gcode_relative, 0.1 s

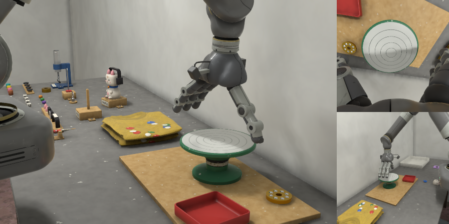R 566 -62 139, 0 9 -100, 0 100 9, 152, tips 0 -120 156, 30 118 160, 0 118 160, -30 118 160. Camera -114 -771 453, 58 77 -28, 80 -60 -1

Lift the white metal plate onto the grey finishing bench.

G91 G1 X-0.2 Y0.4 Z-11.8
